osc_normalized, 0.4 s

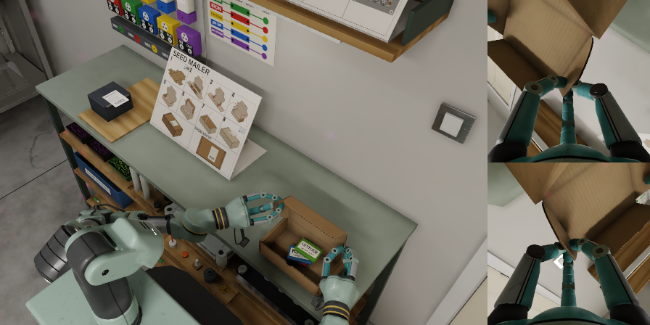R 557 -127 138, 89 45 5, -26 43 86, 0, tips 0 -6 145, 8 4 147, -5 2 144. L 563 98 139, 86 -51 5, 29 41 -86, 0, tips 0 4 146, 9 -6 145, -5 -4 146. Base. Camera -70 -348 1106, 51 46 -72, 67 -74 0

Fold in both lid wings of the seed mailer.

[-0.012, 0.067, 0.001, 0.000, -0.005, -0.319, 0.43, 0.000, 0.000, 0.000, 0.000, 0.000, 0.000, 0.000, 0.000, 0.000, -0.031, -0.068, 0.002, 0.001, 0.000, 0.344, 0.44, 0.000, 0.000, 0.000, 0.000, 0.000, 0.000, 0.000, 0.000, 0.000, 0.000, 0.000, 0.000]
